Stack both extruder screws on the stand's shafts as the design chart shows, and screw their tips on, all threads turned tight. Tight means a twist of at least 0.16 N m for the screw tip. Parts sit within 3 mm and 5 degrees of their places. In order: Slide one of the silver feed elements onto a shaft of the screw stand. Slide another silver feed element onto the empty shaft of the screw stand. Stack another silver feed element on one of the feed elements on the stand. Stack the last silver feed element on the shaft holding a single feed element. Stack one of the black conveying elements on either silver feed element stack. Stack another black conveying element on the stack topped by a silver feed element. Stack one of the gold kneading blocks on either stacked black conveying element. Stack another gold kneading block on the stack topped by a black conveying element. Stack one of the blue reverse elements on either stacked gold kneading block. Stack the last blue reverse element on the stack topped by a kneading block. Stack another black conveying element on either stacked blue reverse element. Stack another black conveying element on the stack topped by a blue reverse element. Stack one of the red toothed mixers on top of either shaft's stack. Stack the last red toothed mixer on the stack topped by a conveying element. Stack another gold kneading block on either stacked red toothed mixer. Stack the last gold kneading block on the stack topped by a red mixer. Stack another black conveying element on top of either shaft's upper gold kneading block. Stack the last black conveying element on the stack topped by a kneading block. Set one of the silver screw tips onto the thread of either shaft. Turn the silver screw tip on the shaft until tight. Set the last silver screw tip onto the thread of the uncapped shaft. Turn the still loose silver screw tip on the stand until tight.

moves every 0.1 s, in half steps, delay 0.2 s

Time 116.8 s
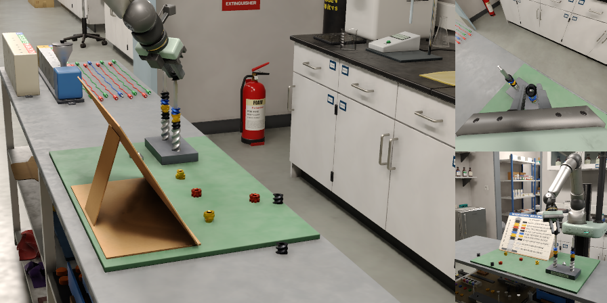C519 R470606719533573560588500452022e384503671

R502554499
R500558500
R500550500
R500536500
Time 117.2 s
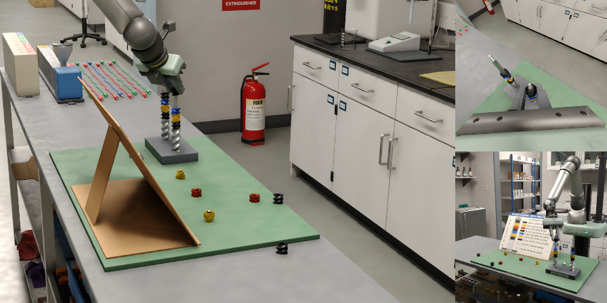C519 R470617719533573560588500452022e390508673

R500520500
R500508500498500501513
R500502500
R500500500500500500500
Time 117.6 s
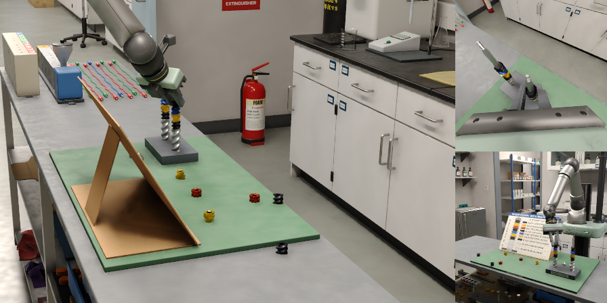C519 R470622719533573560588500452030e393511674

hold
hold
hold
R490508480496500501500
R481518458493500503500
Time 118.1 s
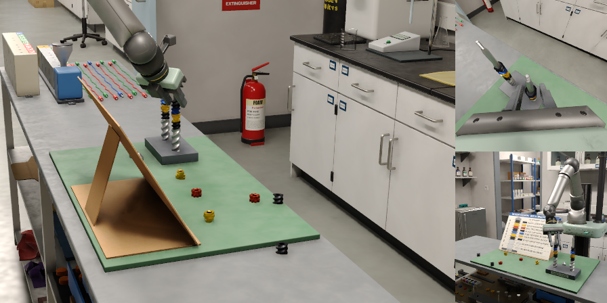C519 R470622719533573560588500452035e393511674

R482526432490500506500
R489534414486500508500
R503540400484502509500
R516544395485502510500
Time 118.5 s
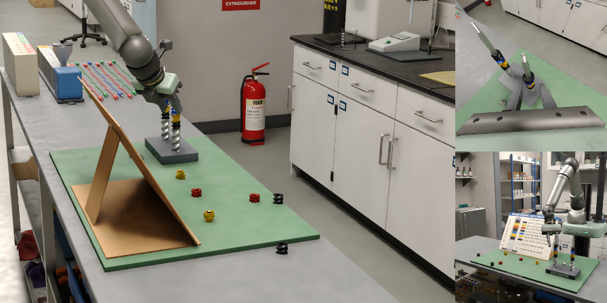C519 R467627708531578555588500452035e394510671

R529544394485500510500e539532491
R537542397486500508500e542538492
R542542399486500508500e545544489
R544542401486500508500e546548486
